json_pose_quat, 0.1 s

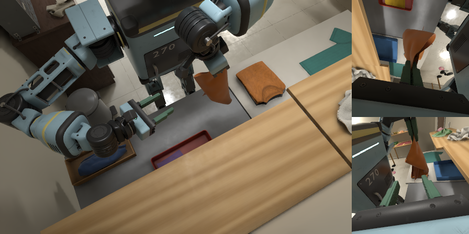R 321 -164 440, -20 94 -27, 98 21 0, 55. L 325 26 497, 2 39 -92, -100 6 0, 3. Base. Camera 610 -234 1045, -35 13 -93, 47 88 -6
{"right": {"position": [0.321, -0.164, 0.440], "rotation": [0.471, -0.502, -0.619, -0.379], "gripper": 0.055}, "left": {"position": [0.325, 0.026, 0.497], "rotation": [0.141, -0.673, 0.713, 0.137], "gripper": 0.003}, "base": [0.000, 0.000, 0.000]}

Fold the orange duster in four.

{"right": {"position": [0.321, -0.163, 0.440], "rotation": [0.470, -0.502, -0.618, -0.380]}, "left": {"position": [0.325, 0.026, 0.498], "rotation": [0.141, -0.673, 0.714, 0.135]}}
